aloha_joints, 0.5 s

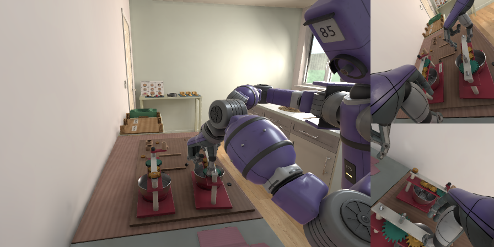R joints 110 61 -91 122 61 -65 60, 489 -168 211, 1 7 -100, 99 15 2, 35, tips 15 22 124, 24 72 126, 6 71 126, -10 40 66. L joints 83 35 -48 102 70 -82 5, 518 66 239, 0 0 -100, -64 77 0, 25, tips 15 -19 124, 15 -75 125, 6 -43 74, -10 -40 66. Torso joints 487. Base. Camera 519 630 542, 9 -96 -28, -100 -9 0
[1.456, 0.602, -0.841, 1.785, 1.221, -1.435, 0.087, 0.26, 0.015, -0.019, 0.124, 0.015, -0.075, 0.125, 0.006, -0.043, 0.074, -0.010, -0.040, 0.066, 1.926, 1.058, -1.590, 2.124, 1.062, -1.136, 1.053, 0.36, 0.015, 0.022, 0.124, 0.024, 0.072, 0.126, 0.006, 0.071, 0.126, -0.010, 0.040, 0.066, 0.487, 0.000, 0.000, 0.000]

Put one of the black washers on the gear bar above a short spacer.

[1.455, 0.602, -0.841, 1.785, 1.221, -1.435, 0.087, 0.26, 0.015, -0.019, 0.124, 0.015, -0.074, 0.125, 0.006, -0.043, 0.074, -0.010, -0.040, 0.066, 1.938, 1.058, -1.578, 2.123, 1.084, -1.150, 1.044, 0.43, 0.015, 0.014, 0.126, 0.023, 0.082, 0.128, 0.005, 0.062, 0.121, -0.010, 0.040, 0.066, 0.487, 0.000, 0.000, 0.000]
